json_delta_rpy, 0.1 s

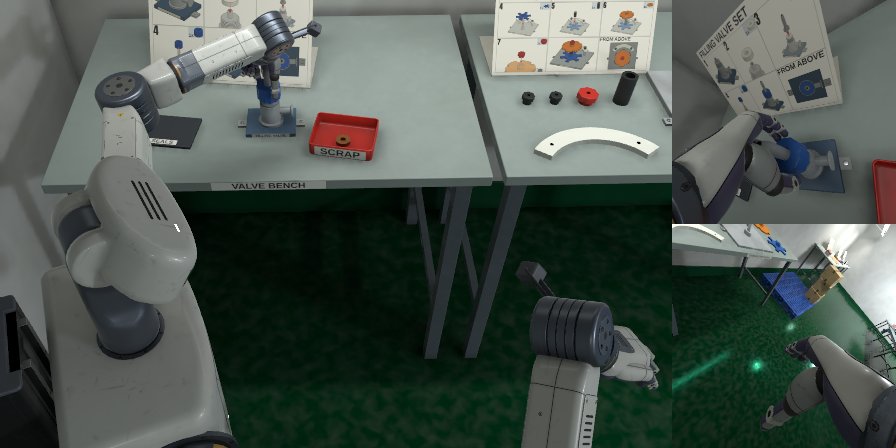R 607 -213 237, 0 0 -100, 100 0 0, 96, tips 15 -12 123, 21 106 124, 4 106 125, -13 107 122, -28 104 102. L 439 744 117, 1 -1 -100, 8 -100 1, 63, tips 15 -8 124, 24 -86 125, 7 -86 125, -10 -40 66, -22 -40 59. Base. Camera 117 -511 1046, 25 63 -74, 93 -36 0

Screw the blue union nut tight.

{"left": {"position": {"x": -0.5, "y": -0.3, "z": 0.0}, "rotation": {"roll": -0.2, "pitch": -0.1, "yaw": 10.9}, "grip": 0.66}}
